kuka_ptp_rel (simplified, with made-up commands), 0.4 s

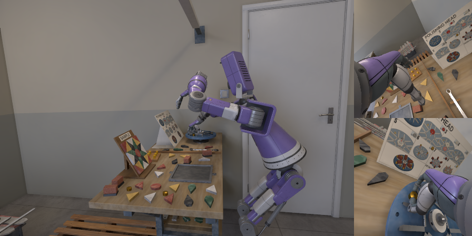R joints 90 84 -66 123 52 -67 61, 477 -356 74, 0 0 -100, 97 -26 0, 10, tips 15 28 107, 19 63 109, 6 45 63, -10 43 56. L joints 134 4 -62 92 66 -115 77, 478 -79 343, 0 0 -100, -100 0 0, 96, tips 15 12 123, 21 -106 124, 4 -106 125, -13 -107 122. Torso joints 394. Base. Camera 228 1347 480, 22 -96 -15, -98 -21 -5

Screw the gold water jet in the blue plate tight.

R: PTP_REL {A1 -0.27, A2 -0.06, A3 -0.08, A4 -0.07, A5 -0.54, A6 -0.27, A7 1.09}
R: GRIP(14.3)
R: SET_thumb({thumb_x -5.9, thumb_y -11.2, thumb_z 4.0})
R: SET_index({index_x -1.1, index_y 11.5, index_z 5.1})
